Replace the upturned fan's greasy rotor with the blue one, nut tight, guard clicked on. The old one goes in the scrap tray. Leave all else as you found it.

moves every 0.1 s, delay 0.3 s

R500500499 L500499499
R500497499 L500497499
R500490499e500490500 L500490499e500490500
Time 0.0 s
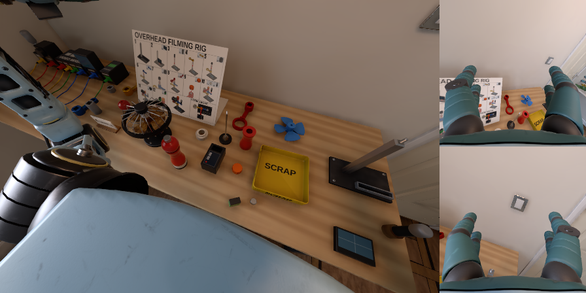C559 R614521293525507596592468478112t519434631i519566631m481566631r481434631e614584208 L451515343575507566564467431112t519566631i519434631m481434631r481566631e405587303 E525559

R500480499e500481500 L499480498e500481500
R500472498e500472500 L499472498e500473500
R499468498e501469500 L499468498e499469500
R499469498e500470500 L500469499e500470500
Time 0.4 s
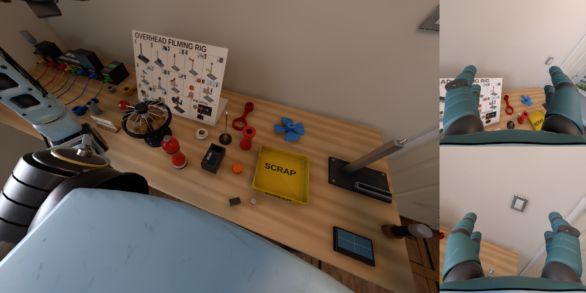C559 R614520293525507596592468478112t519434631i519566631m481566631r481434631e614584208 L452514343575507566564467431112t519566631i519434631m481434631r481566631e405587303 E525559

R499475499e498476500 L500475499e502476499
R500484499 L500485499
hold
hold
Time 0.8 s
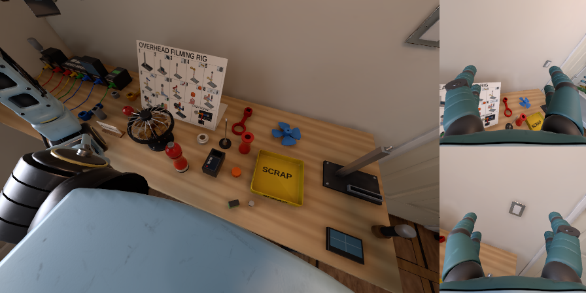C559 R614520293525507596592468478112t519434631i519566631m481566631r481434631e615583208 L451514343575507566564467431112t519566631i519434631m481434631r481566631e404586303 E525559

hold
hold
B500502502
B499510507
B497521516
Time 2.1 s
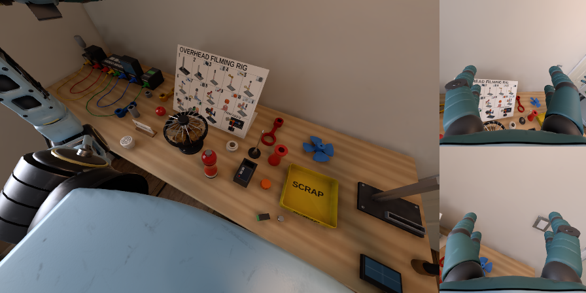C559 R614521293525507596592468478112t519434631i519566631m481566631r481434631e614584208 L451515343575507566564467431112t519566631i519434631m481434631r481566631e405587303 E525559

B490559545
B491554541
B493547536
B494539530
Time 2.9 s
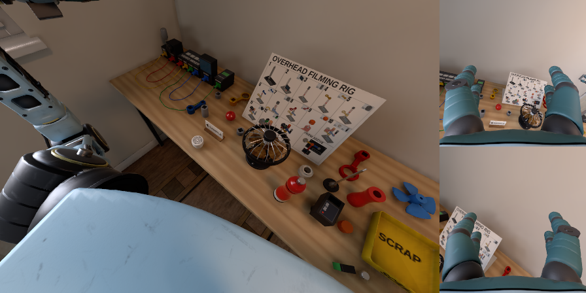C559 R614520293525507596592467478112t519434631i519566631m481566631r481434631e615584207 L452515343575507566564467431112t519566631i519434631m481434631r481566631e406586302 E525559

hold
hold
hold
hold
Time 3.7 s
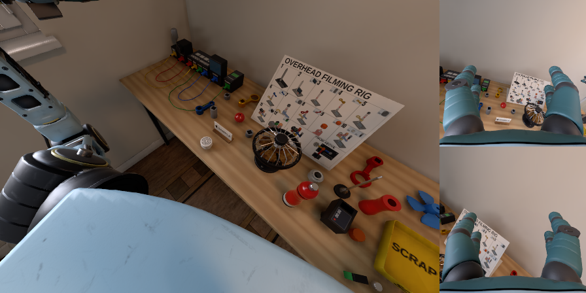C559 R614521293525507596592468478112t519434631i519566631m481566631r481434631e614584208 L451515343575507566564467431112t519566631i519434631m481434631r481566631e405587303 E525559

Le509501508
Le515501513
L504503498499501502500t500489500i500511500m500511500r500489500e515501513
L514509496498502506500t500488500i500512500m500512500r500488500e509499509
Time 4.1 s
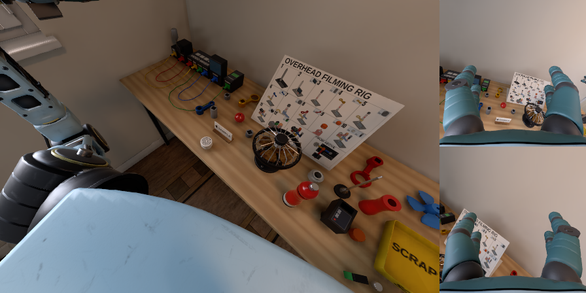C559 R614521293525507596592468478112t519434631i519566631m481566631r481434631e614584208 L451515343575507566564467431112t519566631i519434631m481434631r481566631e405587303 E525559

L526518493496504510500t500489500i500511500m500511500r500489500
L538527490494505515500t500489500i500511500m500511500r500489500
L547533488492507519500t500489500i500511500m500511500r500489500
L553538486491508522500t500489500i500511500m500511500r500489500
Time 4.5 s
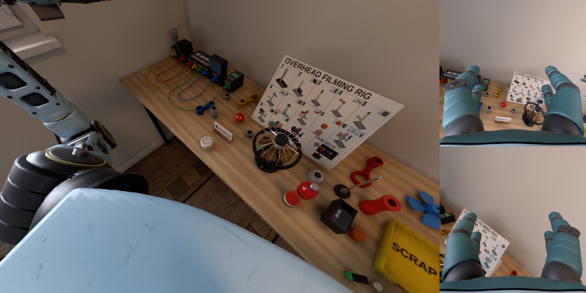C559 R614521293525507596592468478112t519434631i519566631m481566631r481434631e614584208 L453516343575509565564468430100t519557632i519442632m481442632r481558632e409587306 E525559

L556540486491509523500t500489500i500511500m500511500r500489500
L557542486491509523500t500489500i500511500m500511500r500489500
L558542485491509523500t500489500i500511500m500511500r500489500e479456505
L557542485490509523500t500495500i500510500m500510500r500490500e482444509
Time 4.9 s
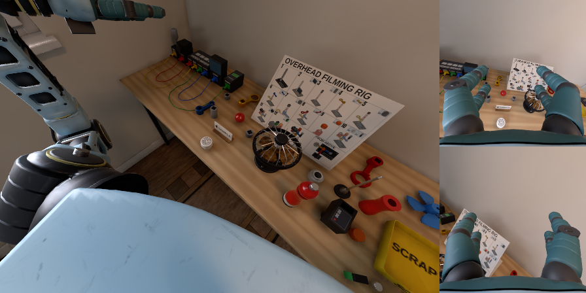C559 R614521293525507596592468478112t519434631i519566631m481566631r481434631e614584208 L466525340576527559565474428074t519544631i519454631m481454631r481546631e407584306 E525559

L555542486490509522500t500496500i500505500m500505500r500495500e497446518
L554542488490508522500t500497499i500503499m500503499r500497499e526463534
L555543488490508522500t500488498i500514497m500514497r500485497
L558542487491508523500t500499500i500502500m500502500r500498500
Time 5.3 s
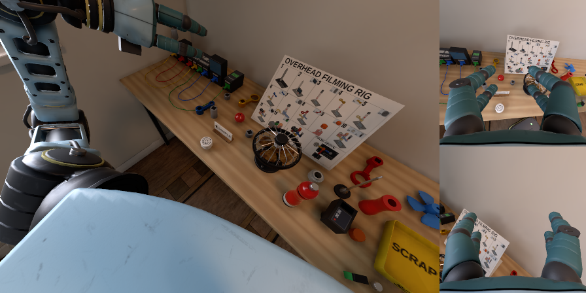C559 R614521293525507596592468478112t519434631i519566631m481566631r481434631e614584208 L483537336572549550564483425052t519533631i519465632m481465632r481535632e400571308 E525559

L560542485491509524500e577492542
L560542484491509525500i500495501m500495501e575488534
L560542484491509524500e570480525
L559543484492509524500t500501500e567477518
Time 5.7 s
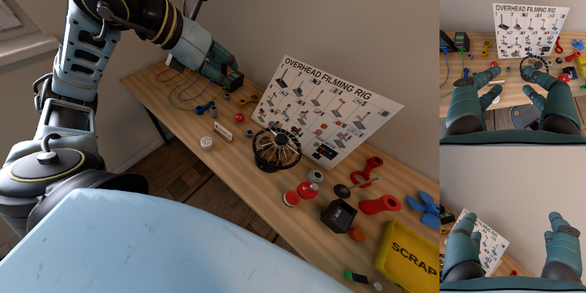C559 R614521293526507596592468478112t519434631i519566631m481566631r481434631e614584208 L502553332560572535560489421034t519525630i519475630m481475630r481525630e412563320 E525559

L556543486492508523500e565477511
L552542488492507521500e563484505
L547540489492505519500
L543538490492503517500e556493496
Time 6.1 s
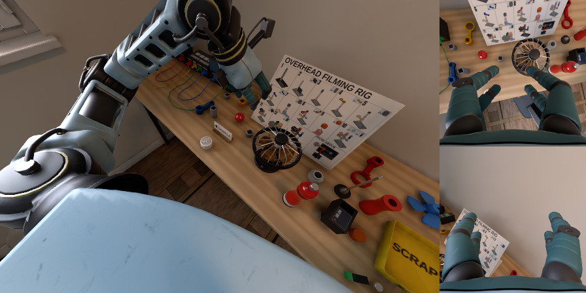C559 R614520293525507596592468478112t519434631i519566631m481566631r481434631e614584208 L521566327541589522554496416043t519529631i519470631m481470631r481529631e435557329 E525559

L539537490493501515500e552492493
L537537491493500514500
L535535492493500513500
L531532493493500511500
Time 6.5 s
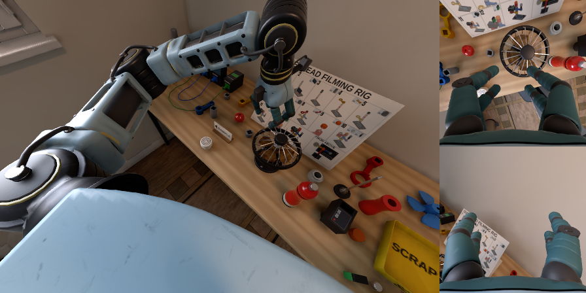C559 R614521293525507596592468478112t519434631i519566631m481566631r481434631e614584208 L536580323520597511548500413043t519530631i519470631m481470631r481529631e454554330 E525559

L525526494495500509500
L515517496
hold
hold
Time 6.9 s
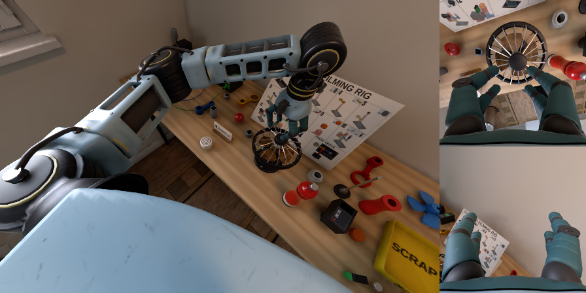C559 R614521293525507596592468478112t519434631i519566631m481566631r481434631e613584208 L547591321505600503548500412043t519530631i519470631m481470631r481529631e470553326 E525559

L499500499
hold
hold
hold
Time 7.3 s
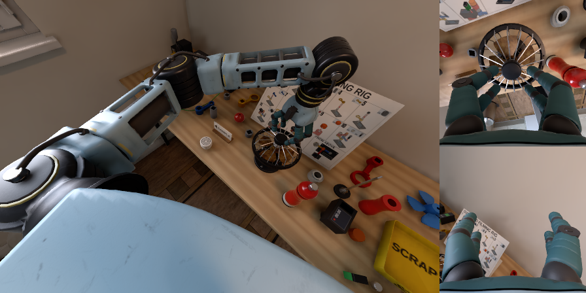C559 R613521293525507596592468478112t519434631i519566631m481566631r481434631e613584208 L551596320500600501548501412043t519530631i519470631m481470631r481529631e475554324 E525559

hold
L498499499
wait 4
L498502500
L498504501
L499506501
L499506502
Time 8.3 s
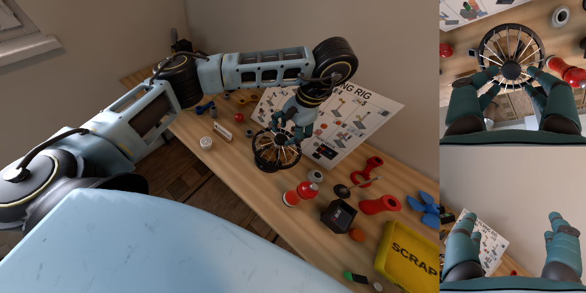C559 R614521293525507596592468478112t519434631i519566631m481566631r481434631e613584208 L551596320500600501548500412043t519530631i519470631m481470631r481529631e475554324 E525559

L499507502
L499507501
L499507501
L499507500
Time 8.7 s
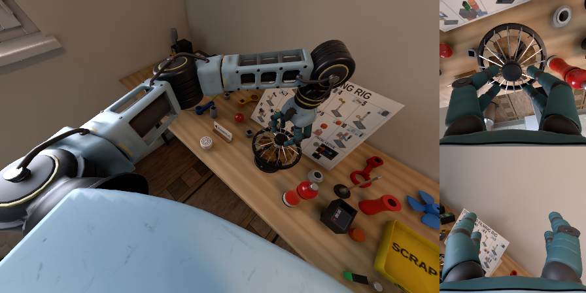C559 R614521293525507596592468478112t519434631i519566631m481566631r481434631e613584208 L551597320500600501548501412043t519530631i519470631m481470631r481529631e475554324 E525559

L498507500
L498507500
L498507500
L498507500
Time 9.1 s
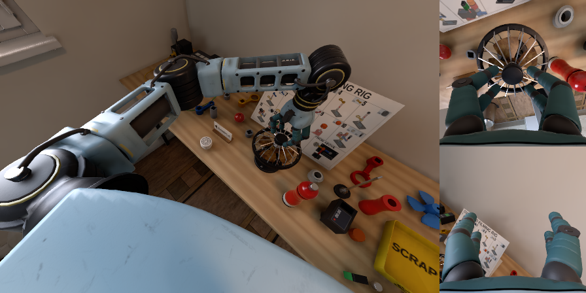C559 R614521293525507596592468478112t519434631i519566631m481566631r481434631e613584208 L551600321500600501548500412043t519530631i519470631m481470631r481529631e475555324 E525559

L499507500
L499507499
L499507499
L499507499
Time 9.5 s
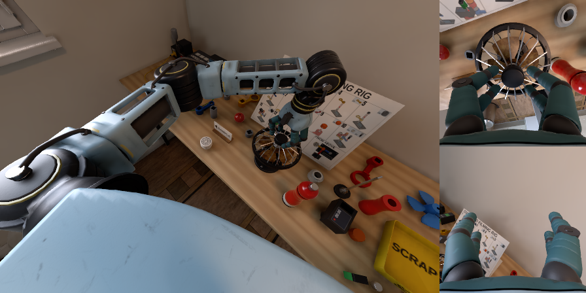C559 R614521293525507596592468478112t519434631i519566631m481566631r481434631e613584208 L551602321500600501548500412043t519530631i519470631m481470631r481529631e475557324 E525559

L498507500
L498499500r500501500
hold
hold
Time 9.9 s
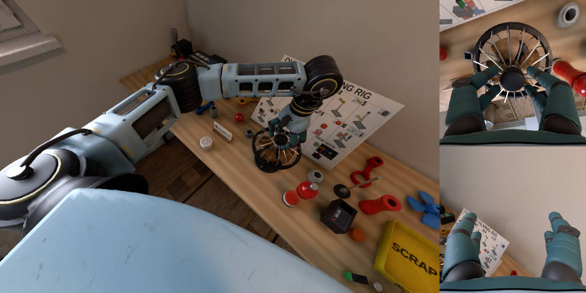C559 R614521293525507596592468478112t519434631i519566631m481566631r481434631e614584208 L551604321500600501548500412043t519530631i519470631m481470631r481529631e475557324 E525559

Lr500501500
Lr500501500
hold
Lt500495500i500505500m500505500r500495500
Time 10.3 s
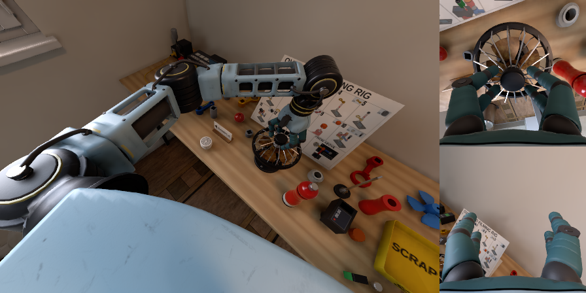C559 R614521293525507596592468478112t519434631i519566631m481566631r481434631e613584208 L551604321500600500548500412044t519530631i519470631m481470631r481530631e475557324 E525559

Lr500495500
L498498500499500500500t500495500i500505500m500505500r500495500
Lt500495500i500505500m500505500r500495500
Lt500495500i500505500m500505500r500495500
Lt500495500i500505500m500505500r500495500
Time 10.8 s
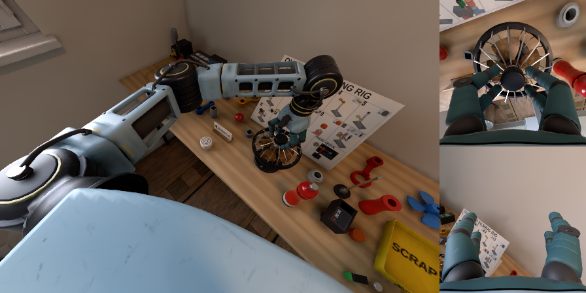C559 R614521293525507596592468478112t519434631i519566631m481566631r481434631e613584208 L551604321500600501548500412037t519526631i519473631m481473631r481528631e475557324 E525559

Lt500495500i500505500m500505500r500495500
Lt500494500i500505500m500505500r500495500
Lt500500499i500505500m500505500r500495500
Lt500498499i500502499m500502499r500498499
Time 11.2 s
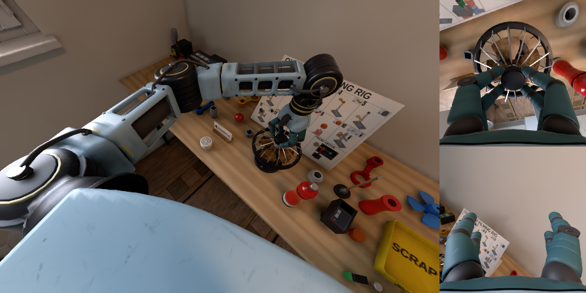C559 R614521293525507596592468478112t519434631i519566631m481566631r481434631e613584208 L551604321500600500548500412027t519521631i519478631m481478631r481523631e475557324 E525559

Lt500487495i500517493m500518493r500483493
Lt500478491i500529485m500529485r500471485
Lt500480492i500527487m500527487r500473487
Lt500481491i500527486m500528485r500473486
Lt499479490i500530483m500531483r500470484
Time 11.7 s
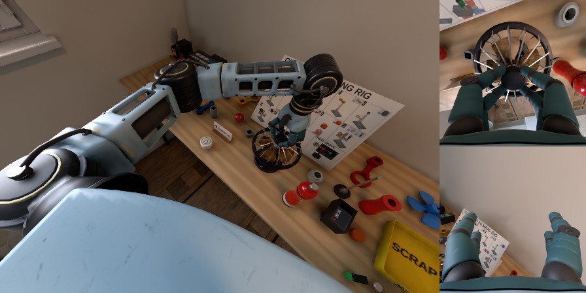C559 R613521293525507596592468478112t519434631i519566631m481566631r481434631e613584208 L551604321500600500548500412020t519518631i519482631m481483631r481518631e475557324 E525559

Lt499477489i500533481m500534480r500467481
Lt499480491i500531483m500531482r500469483
Lt499484493i500525488m500525487r500475488
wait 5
L498498499
hold
hold
L498494499
L498490499
L498485499t498483492i500527486m500527486r500473486
L498482499t498481491i500530483m500530483r500470483
L498488499t498482492i500528485m500529485r500471485
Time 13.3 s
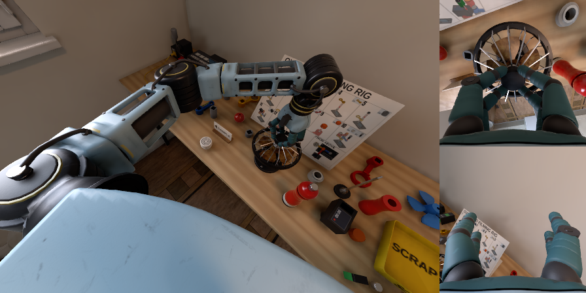C559 R613521293525507596592468478112t519434631i519566631m481566631r481434631e613584207 L551604321500600500548500412014t520515630i519484630m481484630r481517630e474557324 E525559

Lt498485493i500525487m500525487r500475487
Lt498482492i500528485m500529484r500471485
Lt498480490i500531482m500532481r500468482
L498499499t498478488i500534479m500535478r500465479
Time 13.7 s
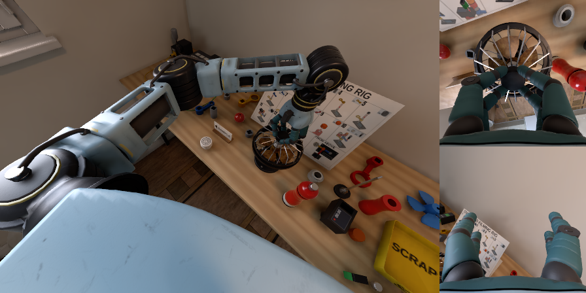C559 R613520293525507596592468478112t519434631i519566631m481566631r481434631e614584208 L551600321500600500548500412014t520514630i519484630m481484630r481517630e475555324 E525559

hold
R497500499500500502500t500506500i500494500m500494500r500506500 L498497499
R493506501499500512500t500512500i500488500m500488500r500512500 L498488500
R486513504498501525500t500511500 L498476500501499500500
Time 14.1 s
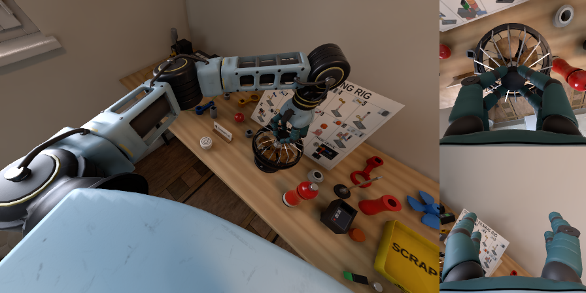C559 R614521293525507596592468478112t519434631i519566631m481566631r481434631e613584208 L551599321500600500548500412013t520514629i519485630m481484630r481517630e475555324 E525559

R478522507496503537500t500511500i500489500m500489500r500511500e503497506 L496461501503495498500e498477501
R472529509493504545500t500511500i500489500m500489500r500511500e504492516 L491452504505491495500e489469505
R467534511490507550500t500511500i500489500m500489500r500511500 L476461513506488493500e470476511
R464537512488510554500t500511500i500489500m500489500r500510500 L460477523507486492500e453488515
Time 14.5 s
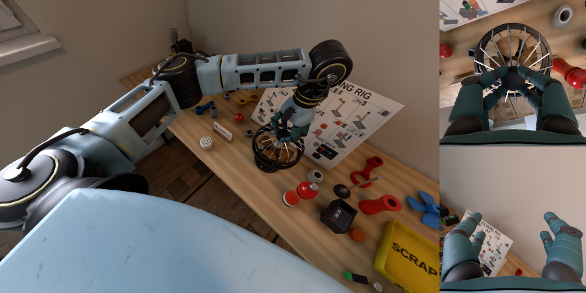C559 R612522293525511596595477478095t519445631i519556632m481556632r481444632e614584208 L551596321500600500548500413013t520514629i519485630m481484630r481516630e475554324 E525559

R463539513487515556500t500511500i500489500m500489500r500510500 L448492532507485492500
R462540513487520558500t500511500i500489500m500489500r500511500e506485525 L442500536508484492500
R462540513486525559500t500511500i500489500m500489500r500511500e509476517 L440504537507485493500
R463540512485530559500t500505499i500490499m500490499r500511499e510470513 L440505536508485493500
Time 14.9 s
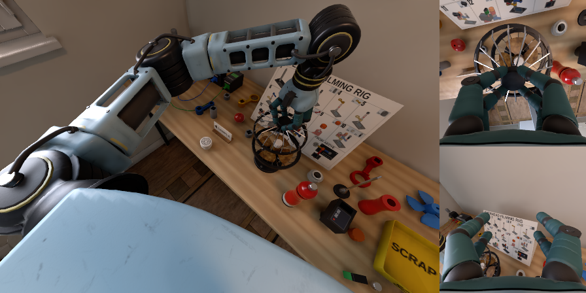C559 R603533297520531593593525472070t519458631i519544632m481544632r481456632e615582214 L545585325506600506558502419013t520514629i519485630m481484630r481516630e467547327 E525559

R464540512485535558500t500504499i500495499m500495499r500505499e509467514 L440506536507485493500
R464541512484539556500t500504499i500495499m500495499r500505499e505471521 L440506536508485493500
R464541513483543553500t500513497i500483496m500483496r500517496e503473525 L442506535507485493500
R464541513482546551500t500504500i500492499m500492499r500508499e498475531 L445505533507486493500
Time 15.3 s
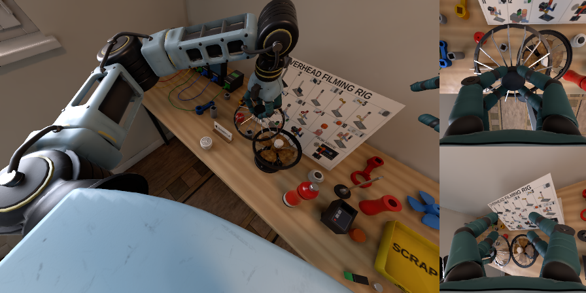C559 R591546301513555583552567447046t519470631i519532631m481532631r481468631e617575220 L528585336513598516571502430013t520514629i519485630m481484630r481516630e446548330 E525559

R464541513481550547500t500497501i500502501m500502501r500498501e496476533 L453504528506488495500t498481491i500531482m500532481r500468482
R464542513480552543500t500493502i500508502m500508502e493479535 L463503521505491496500t498484493i500526486m500527486r500473486e465508486
R464542513479553538500e489482538 L477501513t498482492i500529484m500530483r500470484
R464542513478554533500e485485541 L488501506502497499500t498479490i500533481m500533480r500467481
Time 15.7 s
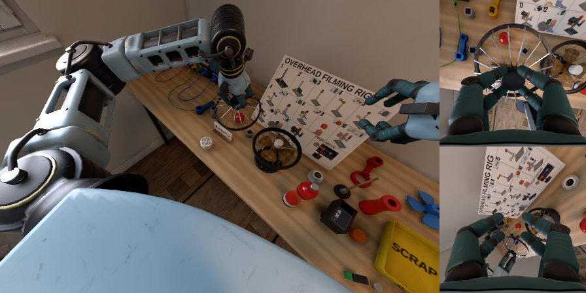C559 R580560305508575566480566427025t519479629i519520629m481520629r481480629e619566227 L510587348518595526582501442013t520514629i519485630m481484630r481516630e426551327 E525559

R465543513477554527500e484485539 Lt498478489i500534479m500535478r500465479
R466544513477553523500e480493539
R468544512479552517500e476499539
R468545511480551513500e475502536
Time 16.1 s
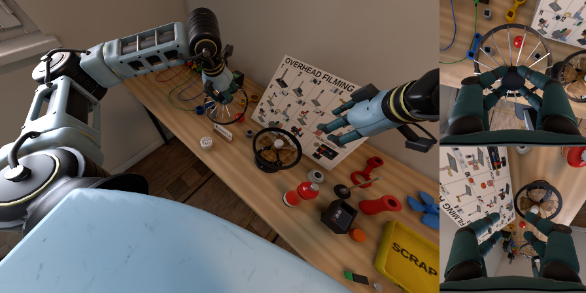C559 R569574309502590544421528446039t519472631i519527631m481527631r481473631e616560239 L501588354519593532586500449013t520514629i519485630m481484630r481517630e417552323 E525559

R471544510482549509500e474505533
R474542510484544505500e475506529
R479537507487531502500e478509523 L500499499
R484531505490517501500e482510517
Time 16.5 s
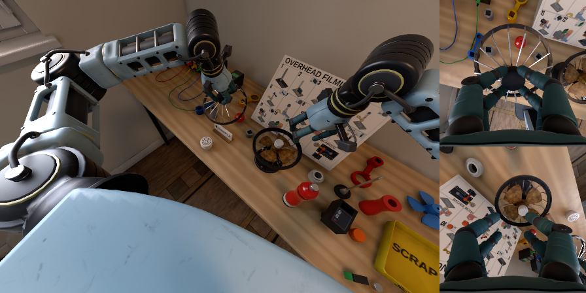C559 R558588313500598519400501496039t519472631i519528631m481528631r481472631e609559251 L500588354519593532586500449013t520514629i519485630m481484630r481516630e416553323 E525559

R490526502e489510509
R495524500e494511503
R499522499
R500520499
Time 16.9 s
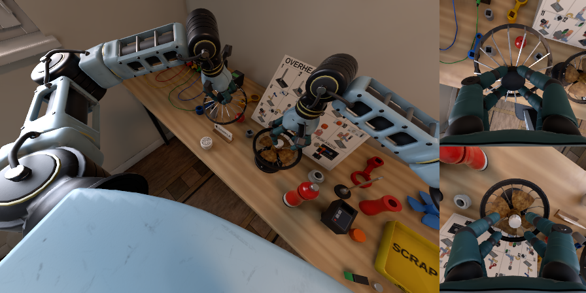C559 R551601316500600502406499535039t519472631i519528631m481528631r481472631e602561259 L500588354519593532586500449013t520514629i519485630m481484630r481516630e417553323 E525559

R501514499
R500508499
hold
hold
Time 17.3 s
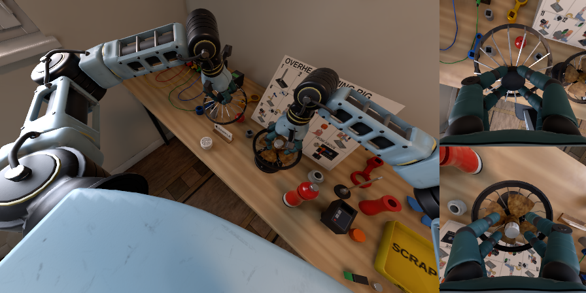C559 R549609316500600500407500536039t519472631i519528631m481528631r481472631e601564260 L500588354519593532586500449013t520514629i519485630m481484630r481516630e416553323 E525559

hold
hold
hold
hold
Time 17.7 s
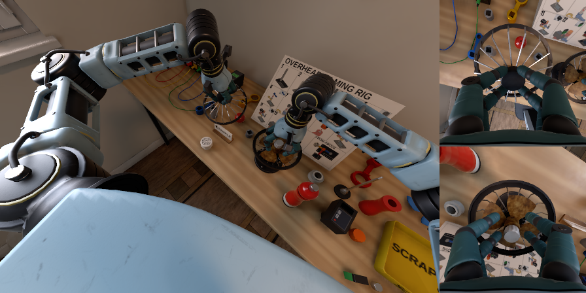C559 R549611316500600500407500536039t519472631i519528631m481528631r481472631e601565260 L500588354519593532586500449013t520514629i519485630m481484630r481516630e416553323 E525559

R501499498 L502499498
hold
hold
R500499498
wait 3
Rm500493500r500506500
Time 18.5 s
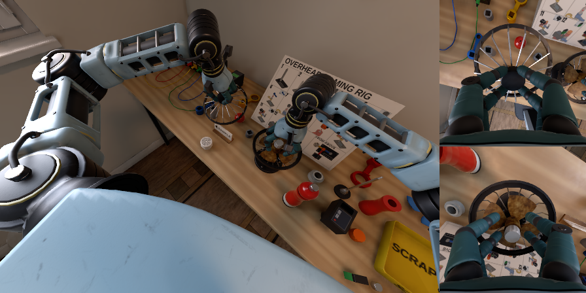C559 R550611316500600500407500536039t519472631i519528631m481528631r481472631e601565260 L501588354519593532586500449013t520514629i519485630m481484630r481516630e417553323 E525559

Rm500481498r500519498
Rm500474491r500526491
Rm500475490r500525490
Rm500475489r500525489
Rm500475489r500525489
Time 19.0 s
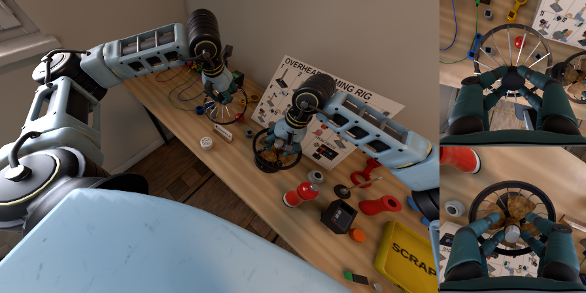C559 R550611316500600500407500536039t519472631i519528631m481519631r481480631e601565260 L501588354519593532586500449013t520514629i519485630m481484630r481516630e417553323 E525559

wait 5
R500498499
hold
hold
R502498498500490500500
R504498498500477500500
R507498498500458500500
R510498499501441500500
R512498501501430500500
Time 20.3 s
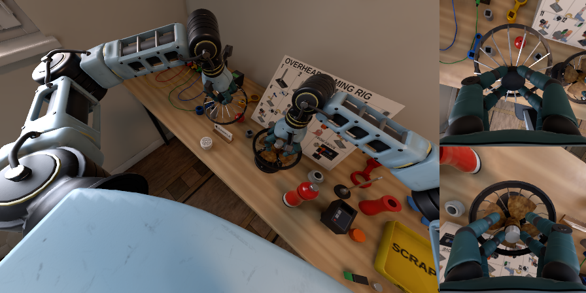C559 R550611316500600500406500535039t519472631i519528631m481518631r481481631e601565259 L501588354519593532586500449013t520514629i519485630m481484630r481516630e417553323 E525559

R512498503501425500500
R511498506500423500500 L500500499
R509498508500423499500
R507498509501423499500
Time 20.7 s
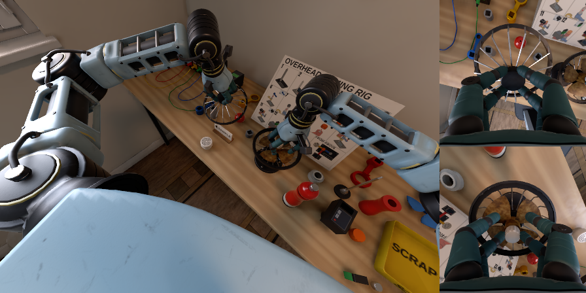C559 R552611316500600500400500492039t519472631i519528631m481518631r481481631e603564258 L501588354519593532586500449013t520514629i519485630m481484630r481516630e417553323 E525559

R505498510501423500500
R502498511501423500500
R499498512500423500500
R497498511500422500500
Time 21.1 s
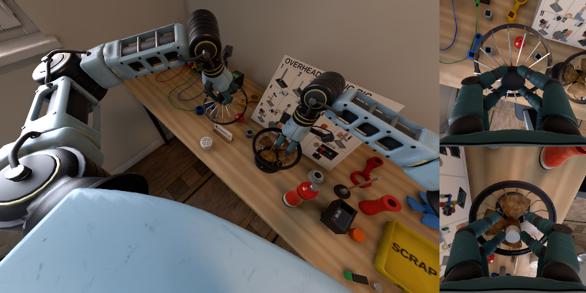C559 R556611318500600499448500415039t519472631i519528631m481518631r481481631e603562258 L501588354519593532586500449013t520514629i519485630m481484630r481516630e417553323 E525559

R494497510500422500500
R492498509501423500500
R490498507501423500500
R489497504501423500500
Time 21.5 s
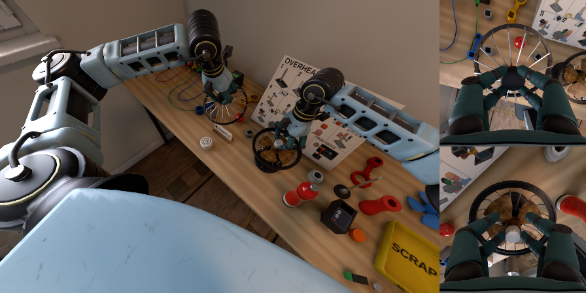C559 R556611322500600499529499404039t519472631i519528631m481518631r481481631e601560260 L501588354519593532586500449013t520514629i519485630m481484630r481516630e417553323 E525559

R488497502500423500500
R487498500500423500500
R487498497500423500500
R488498494500423500500
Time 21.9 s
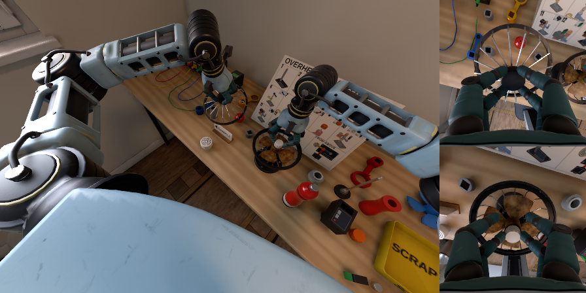C559 R553610325500600500591500458039t519472631i519528631m481518631r481481631e599558263 L501588354519593532586500449013t520514629i519485630m481484630r481516630e417553323 E525559

R489498492500423500500
R491497490499423500500
R493497488499423500500
R495498487499423500500
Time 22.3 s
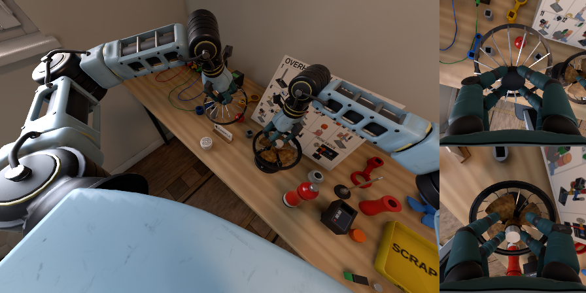C559 R549610324500600501592500540039t519472631i519528631m481519631r481481631e597557264 L501588354519593532586500449013t520514629i519485630m481484630r481516630e417553323 E525559

R498498486500423500500
R501498486500423500500
R503498487500427499500
R503498490500446499500
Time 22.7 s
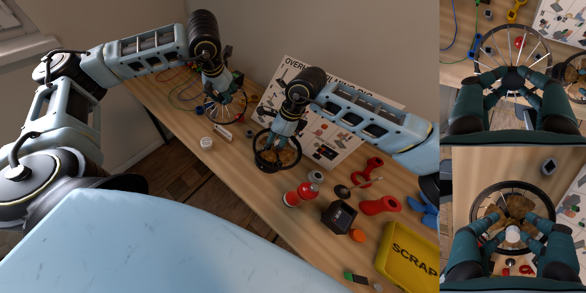C559 R547610322500600500541500591039t519472631i519528631m481519631r481481631e598556264 L501588354519593532586500449013t520514629i519485630m481484630r481516630e417553323 E525559

hold
R501497497500487500500
hold
hold
